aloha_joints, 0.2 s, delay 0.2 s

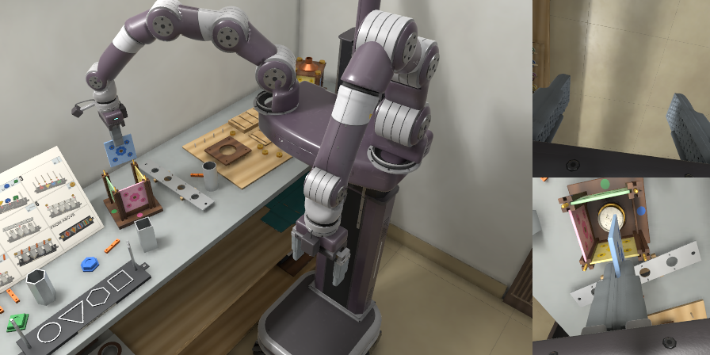R joints 52 47 22 66 0 45 143, 366 -581 270, -1 0 -100, -26 -97 0, 3. L joints 3 10 34 106 0 30 -3, 393 208 331, 0 0 -100, 0 100 0, 94. Torso joints 905. Base. Camera 928 542 1108, -57 -51 -65, -66 75 -1
[0.061, 0.178, 0.597, 1.846, -0.001, 0.521, -0.059, 1.00, 0.913, 0.820, 0.383, 1.147, -0.005, 0.791, 2.492, 0.03, 0.905, 0.000, 0.000, 0.000]

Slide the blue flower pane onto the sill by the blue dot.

[0.061, 0.155, 0.603, 1.869, -0.001, 0.511, -0.060, 1.00, 0.923, 0.802, 0.392, 1.165, 0.001, 0.780, 2.477, 0.00, 0.905, 0.055, 0.000, 0.000]
